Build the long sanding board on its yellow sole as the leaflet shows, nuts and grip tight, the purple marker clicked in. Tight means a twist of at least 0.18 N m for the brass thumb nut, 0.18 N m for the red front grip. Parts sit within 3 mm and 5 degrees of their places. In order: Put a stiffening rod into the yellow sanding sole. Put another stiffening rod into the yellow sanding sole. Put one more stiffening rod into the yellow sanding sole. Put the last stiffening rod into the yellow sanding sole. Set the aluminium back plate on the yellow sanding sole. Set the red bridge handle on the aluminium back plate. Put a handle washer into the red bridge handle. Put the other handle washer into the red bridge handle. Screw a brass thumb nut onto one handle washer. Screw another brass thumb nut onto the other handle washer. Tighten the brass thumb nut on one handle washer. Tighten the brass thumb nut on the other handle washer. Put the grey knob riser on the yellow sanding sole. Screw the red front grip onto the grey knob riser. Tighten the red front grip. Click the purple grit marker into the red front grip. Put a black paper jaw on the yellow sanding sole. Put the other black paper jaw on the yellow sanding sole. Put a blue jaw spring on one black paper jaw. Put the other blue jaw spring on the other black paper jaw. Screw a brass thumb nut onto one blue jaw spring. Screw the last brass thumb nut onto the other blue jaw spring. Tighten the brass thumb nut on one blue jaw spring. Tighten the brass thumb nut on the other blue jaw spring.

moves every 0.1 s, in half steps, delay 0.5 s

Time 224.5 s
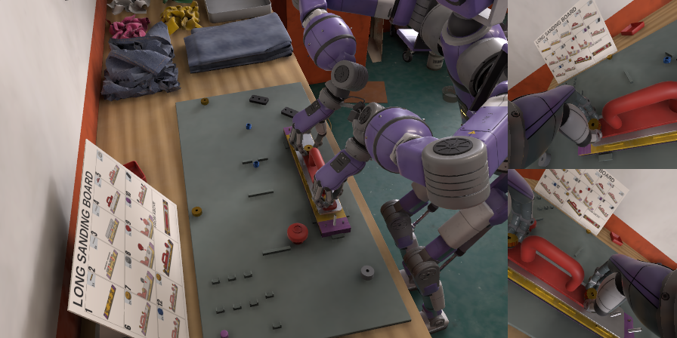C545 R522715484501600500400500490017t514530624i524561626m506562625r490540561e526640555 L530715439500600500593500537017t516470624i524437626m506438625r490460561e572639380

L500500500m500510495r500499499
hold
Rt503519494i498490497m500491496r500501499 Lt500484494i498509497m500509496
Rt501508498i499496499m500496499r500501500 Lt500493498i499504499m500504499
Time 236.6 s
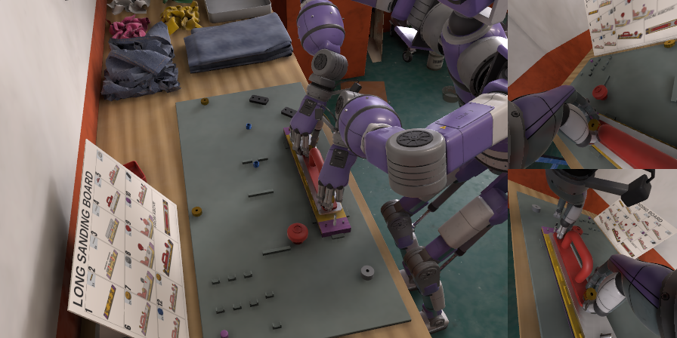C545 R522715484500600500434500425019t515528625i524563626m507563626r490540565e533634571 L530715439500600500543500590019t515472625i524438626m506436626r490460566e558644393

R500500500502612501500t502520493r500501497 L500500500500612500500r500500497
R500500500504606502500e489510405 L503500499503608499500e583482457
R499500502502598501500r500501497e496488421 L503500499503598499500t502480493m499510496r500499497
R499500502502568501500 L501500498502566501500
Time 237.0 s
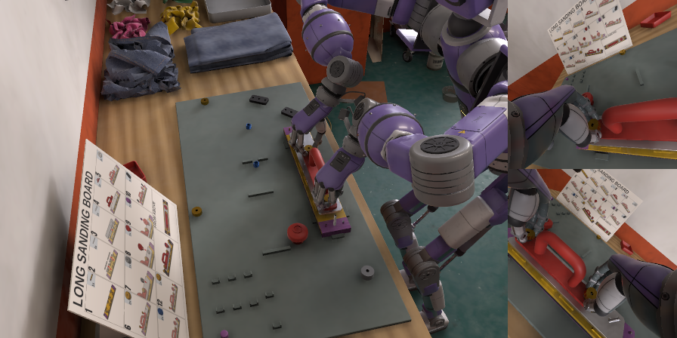C545 R522715484501600500404501471017t515530624i524563625m506563625r490541562e528639560 L530715439500600500584500554017t515470624i524438625m506437625r490460563e568641383

hold
R499500502t503520493r500501499 L500500500r500499498
R499500502500500500500
L500500500500500500500
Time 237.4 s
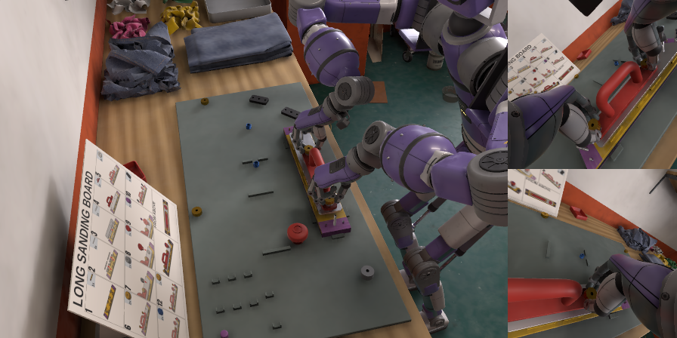C545 R522715484500600499412501548017t514530624i524562625m506562625r490541559e524643540 L530715439501600499597499477016t515470624i524439625m507437625r490460560e586637371

Lr499499499
Rt503517495i498493498m499493497 Lt501483495i498510497m500509497
Rt501507498i499497499m500497499 Lt500493498i499504499m500504499r500499500e503508497
R497500501500498500500t500499500i500501500m500501500e501492498 L500500500500498500500t500501500i500499500m500499500r501501501
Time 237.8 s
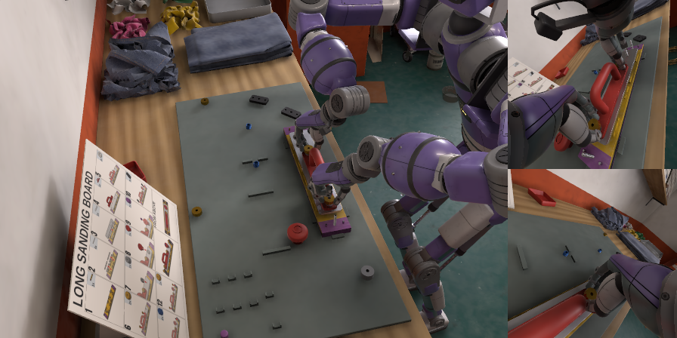C545 R522715484500600500431500572017t514530624i524562625m506562625r490542557e524641533 L530715439500600500586500450016t516469624i524438625m506437625r490459557e589634371

R499500502500492500500 L500500500500492500500t500501500i500499500e505516494
R500500500500484500500t500499500i500502500m500502500 L500500500501484498500t500502500i500498500m500498500r500501500e502520495
R500500500501452498500t500499500i500502500m500503500 L500502500501454498500t500502500i500498500m500498500
R498500499501416498500t499496500i500505500m500506500r500500501e499490522 L500500500500418500500t500504500i500495500m500496500r500500501e465542510
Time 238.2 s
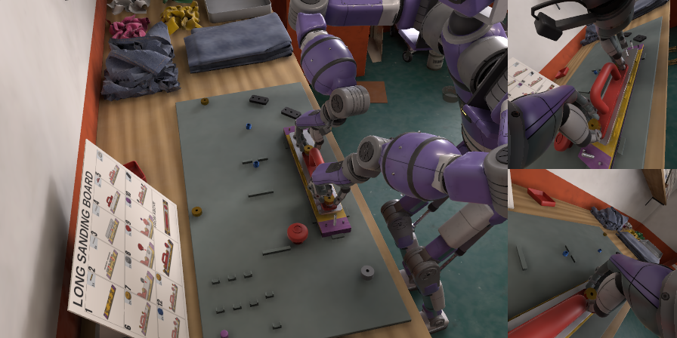C545 R522715484500600500431500572017t515529624i524562625m506562625r490543556e524642533 L530715439500600500586500450017t516470624i524438626m506437625r489457556e589634371

R500500500498394499500t500494500i500506500m500508500r500498505e509468572 L499500502499394502500t500505500i499492500m500494500r500501505
R499500502498386499500t500495500m500506500r500498506 L497500501499386502500i499493499
R499498502498386499500t501499500i500503500m500503500r500498507e523470603 L497498503499386502500i499497500m500497500r500501506e395514571
R500498500498388499500r500499505 L499500502498388499500r500500505e399506581
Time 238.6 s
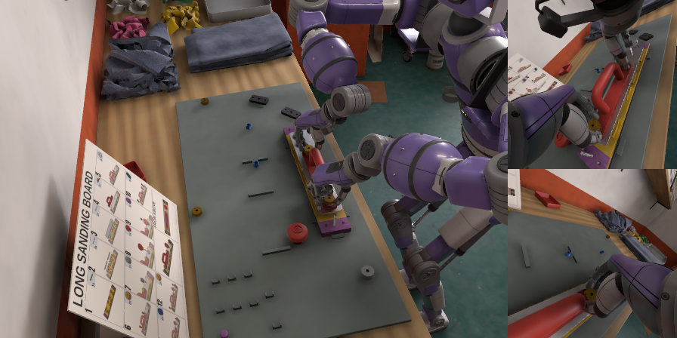C545 R522715484500600500425500566022t515527624i524564625m506563625r490543556e524640534 L530715439501600500591499458021t515472624i525436626m506435625r490458556e590637370

R503498499498388499500e537492607 L499500502498390499500i500501500r500500504
R502498501498388499500r500500502 L499500502498390499500r500500503e427506579
R499498502497424501500e526494558 L501500503498422499500e452492557
R498496499497466501500 L500500500496466498500
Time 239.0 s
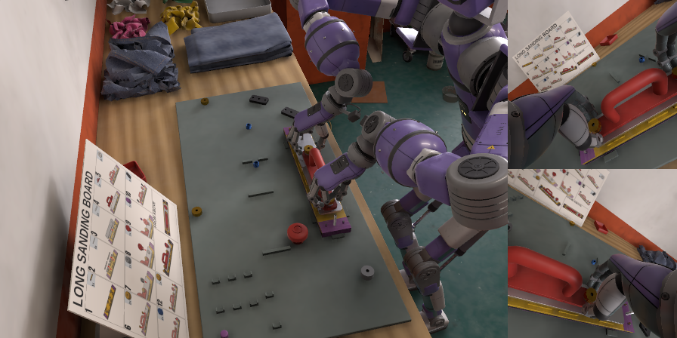C545 R521715484500600501400500496034t514522624i524570625m506571625r490541561e526635547 L530715439500600501595500532033t515477624i524428625m506429625r490459561e578644375

L501500498
hold
Rt500501500i500499500m500498500 L499500502500500500500t500499500i500501500m500502500
Rt500504500i500496500m500495500 Lt500496500i500504500m500505500
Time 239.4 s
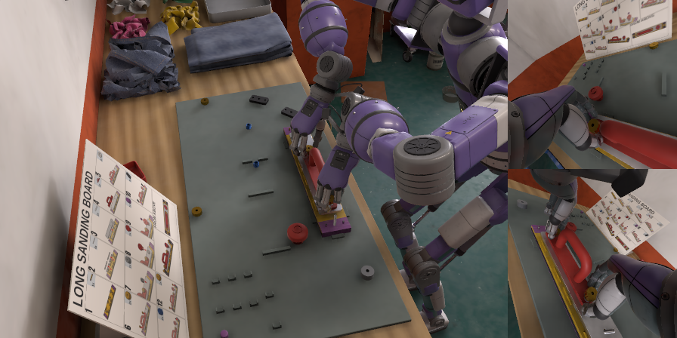C545 R522715484500600501432500427033t515523624i524570625m506571625r490540566e532631567 L530715439499600501546500589033t515477624i524429625m506429625r490460566e561646390

R499500497e499512506 L500500500
R499500497500502500500t500504500i500496500m500495500e499518506 Lt500496500i500505500m500505500
R500502500t500504500i500496500m500495500e499516506 L501500498500502500500t500496500i500505500m500505500
R502500501500502500500i500496500m500495500e500512504 Lm500505500
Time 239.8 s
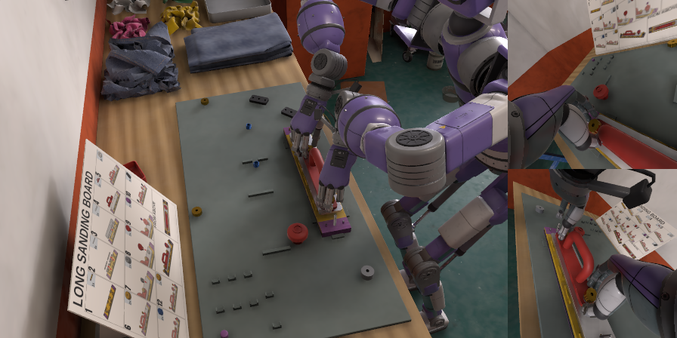C545 R522715484500600500437500422033t515523624i524570625m506571625r490540566e534630570 L530715439500600500540500592033t515477624i524429625m506429625r490460566e558644394

R500500500500502500500t500498500i500496500m500495500e499506502 L500500500500504500500t500496500i500505500m500505500
R500502500500508500500i500496500m500500499e497502497 L502502501500508500500t500501500i500505500m500501499
R500500500500516500500t500503500i500499500m500498499e495504491 L502500501500516500500t500494498i500503499m500504498
R502502501501548498500t501512498i499497499m500495498r500500498 L500502500501548498500t501486496i499506498m500507497r500500497
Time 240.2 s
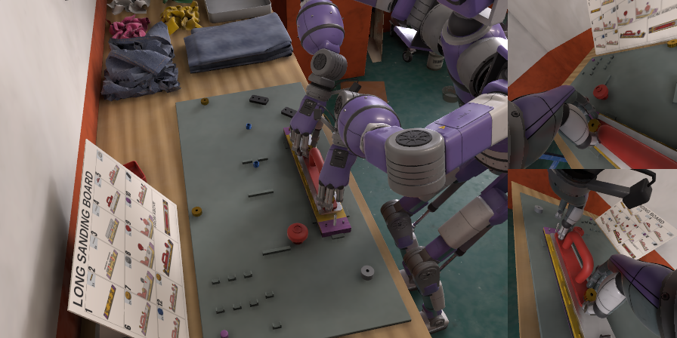C545 R522715484500600500436500423024t515527624i524566625m506566625r490540566e534632570 L530715439500600500540500592024t515473624i524434625m506434625r490460566e558645394

R500500500500584500500t501520494i498493497m500490496r500500497e471528447 L500500500501584498500t502478493i498509496m500510496
R501500498500606500500t502519494i498491497 L500500500502606501500t501482494i498508497r500500497e569480430
R498500499500610500500t502520494i498490497m499489496r500500497 L503500499502610501500t501480494i498509497m500510496r500500497
R498500499502610501500r500500497e471516390 L500500500502610501500t501481494r500500497e593486426
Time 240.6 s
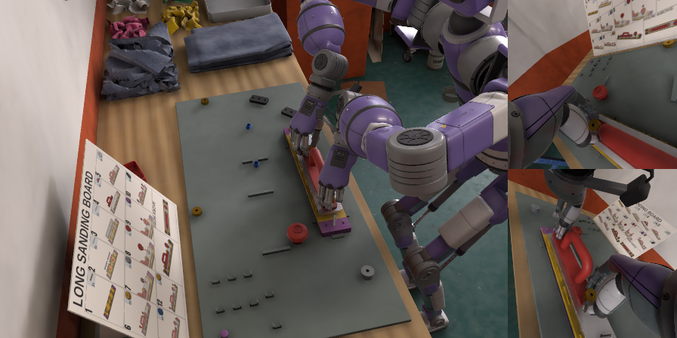C545 R522715484500600500433500426022t515526624i524562625m506563625r490540566e533634571 L530715439500600500544501590020t515472625i524437626m506437626r490460566e558644394

R500500500502612501500i499491497e477518395 L502500501500610500500
R500500500502610501500t503520493r500501497e487516404 L503500499500608500500r500500497
R500500500502604501500e494494416 L503502499501604498500
R500500500502576501500e500484438 L500500500503576499500
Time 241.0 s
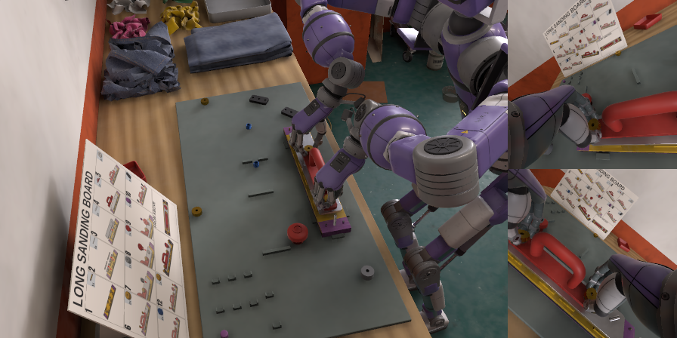C545 R522715484501600500403501477017t514530624i524562625m507562625r490540563e529638561 L530715439500600500587500549017t516470624i524437625m506438625r490460563e567641384

R500500500502536501500r500501497 L500498500504534502500t500482494i499510497r500499498
hold
Rt502513496i498495498m500493496 L500500500
Rr500501499 Lr500499499
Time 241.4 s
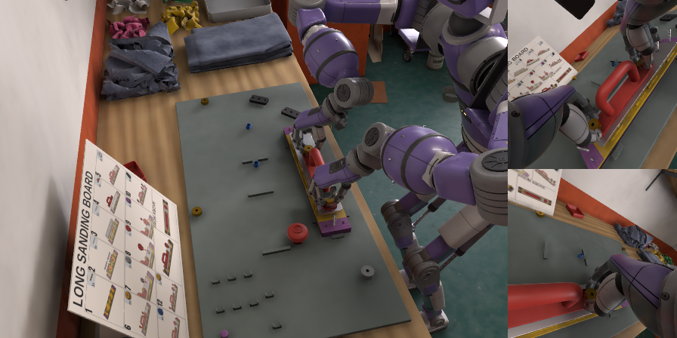C545 R522715484501600499415501553017t514530624i524561625m506562625r490541560e524642541 L530715439500600499596499472017t516469624i523437625m506438625r490460559e585638372

Rm500493497
hold
R498498499 Lr499499499
hold
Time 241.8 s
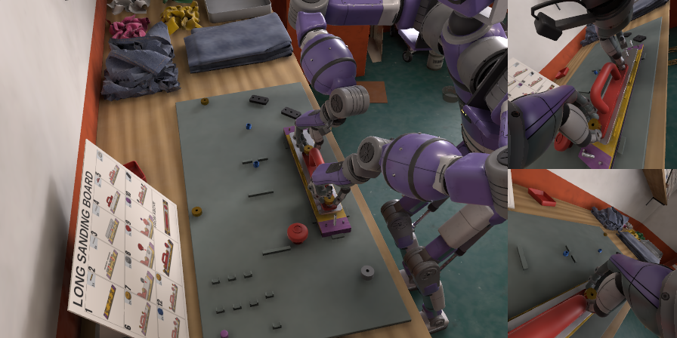C545 R522715484500600500431500572017t515530624i524561625m506562625r490542557e524641533 L530715439499600500586500449017t516469624i524437625m506438625r490459557e590634370

hold
Rt501509498i500496499m500495498 Lt500487496i498507498m500508497
R500500500500498500500t500503500i500499500m500498500 L500500500500498500500t500496499i500502499m500502499e504510495
R500500500500492500500t500499500i500501500m500501500 L502500501500492500500t500501500i500499500m500499500e504520495
R498498499500480500500t500499500i500502500m500502500 L502500501501480498500t500501500i500498500m500498500e502528495
R498500499500446500500t500498500i500502500m500502500 L502502501499446497500t500502500i500498500m500498500
R500500500500410500500t500498500i500503500m500503500 L500500500498410499500t500502500i500498500m500498500
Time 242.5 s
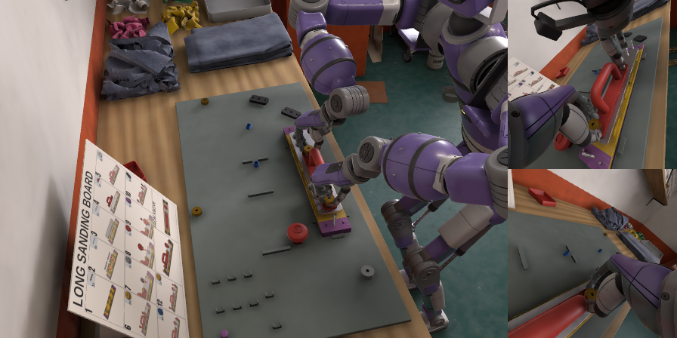C545 R521715484500600500431500572018t515529624i523562625m506562625r490543556e524641533 L530715439500600500586500450017t516469624i524437625m506438625r489457556e590634370

R502500501500392500500t500495500i500505500m500506500r500499502e509464577 L499500502499390502500t500506500i500494500m500494500r501501502
R502500501498388499500t500495500i500505500r500499505 L499498502499388502500t500505500i499494500m500494499r501502506
R502500501498388499500t500497500i500504500r500497506e524472601 L499500502499388502500i499496500m500496499r501502508e398514570
R502500501500386500500t501500500r500498506 L497500501498386499500m500499500r500502506e401512582
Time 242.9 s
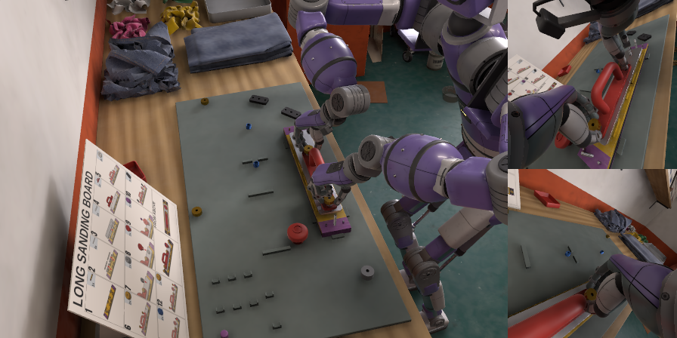C545 R521715484500600500426500567021t514527624i523563625m506563625r490543556e524640534 L530715439500600500590500456020t515471624i524436625m506436626r489457556e590638369

R502498501500388500500r500499505e537494603 L497500501498388499500r500501505
R500498500498396499500i500501500r500500504 L499500502498396499500e433504575
R497498501496434498500 L501500503498432499500
R497498501498476499500 L500498500
